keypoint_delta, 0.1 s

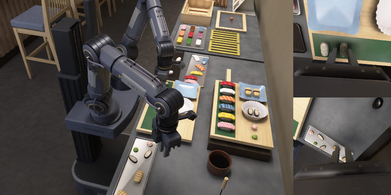R 76 722 562, 1 100 0, 43 0 -90, 16. L 100 834 1064, 0 100 1, -24 1 -97, 32. Base. Camera 1753, 1 65 76, 100 -2 0

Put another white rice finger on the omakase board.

R500500500499500500499500500 L511480532506499497493500499
